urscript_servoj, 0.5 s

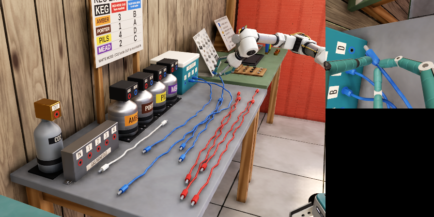R joints 147 87 -121 112 -130 87 75, 597 -600 90, 44 -58 -68, -40 55 -73, 12, tips 0 -23 199, 8 1 195, -8 0 195. Torso joints 157. Base. Camera 898 1311 643, 1 -93 -37, -100 -1 0
servoj([2.5728, 1.5258, -2.1111, 1.9492, -2.2745, 1.5171, 1.3057])
rq_move(237)
set_thumb([0.000, -0.023, 0.199])
set_index([0.008, 0.001, 0.195])
set_middle([-0.008, 0.000, 0.195])
set_torso([0.157])
set_base([0.000, 0.000, 0.0000])

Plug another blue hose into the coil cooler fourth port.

servoj([2.5393, 1.7426, -2.0765, 1.8054, -2.1591, 1.0536, 0.6889])
rq_move(238)
set_thumb([0.000, -0.021, 0.199])
set_index([-0.007, -0.003, 0.189])
set_middle([0.006, -0.003, 0.190])
set_base([0.000, 0.000, -0.0003])
